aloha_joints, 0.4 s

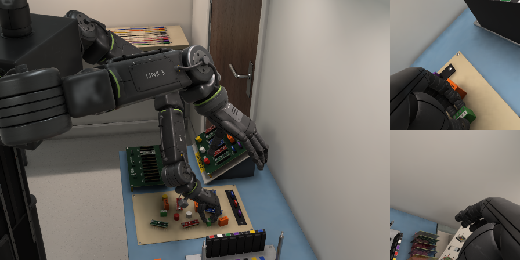R joints 122 34 -112 104 79 -67 73, 560 -101 503, 0 0 -100, 100 0 0, 81, tips 13 -10 103, 18 89 104, 3 90 105, -11 90 102, -24 88 86. L joints 46 38 -103 86 6 -61 115, 457 213 22, 0 0 -100, -92 -40 0, 9, tips 13 -30 105, 20 -52 105, 5 -51 106, -8 -34 53, -18 -33 48. Torso joints 922. Base. Camera 640 -829 1020, -19 82 -54, 97 24 3
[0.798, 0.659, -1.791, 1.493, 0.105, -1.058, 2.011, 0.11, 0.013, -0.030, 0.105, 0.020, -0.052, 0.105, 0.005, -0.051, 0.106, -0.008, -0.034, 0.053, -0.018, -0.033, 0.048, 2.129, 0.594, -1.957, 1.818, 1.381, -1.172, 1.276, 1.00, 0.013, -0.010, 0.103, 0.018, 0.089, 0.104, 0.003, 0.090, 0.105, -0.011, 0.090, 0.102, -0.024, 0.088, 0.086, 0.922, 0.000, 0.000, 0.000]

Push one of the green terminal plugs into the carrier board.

[0.883, 0.864, -1.816, 1.786, 0.131, -1.141, 1.986, 0.00, 0.014, -0.037, 0.103, 0.020, -0.048, 0.104, 0.005, -0.047, 0.105, -0.008, -0.034, 0.050, -0.018, -0.034, 0.045, 2.131, 0.594, -1.956, 1.819, 1.382, -1.174, 1.277, 1.00, 0.013, -0.010, 0.103, 0.018, 0.089, 0.104, 0.003, 0.090, 0.105, -0.011, 0.090, 0.102, -0.024, 0.088, 0.086, 0.922, 0.000, 0.000, 0.000]
